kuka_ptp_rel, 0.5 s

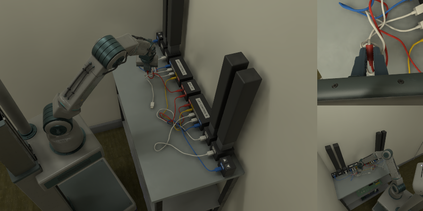R joints 22 38 41 104 -20 34 -26, 599 130 107, 18 25 -95, 78 -62 -2, 11. Torso joints 545. Base. Camera -1 -788 1168, 37 50 -78, 81 -59 0

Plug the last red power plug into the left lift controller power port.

PTP_REL {A1 -14.75, A2 -0.56, A3 -22.98, A4 -2.62, A5 1.86, A6 -6.65, A7 35.01}
GRIP(0.2)
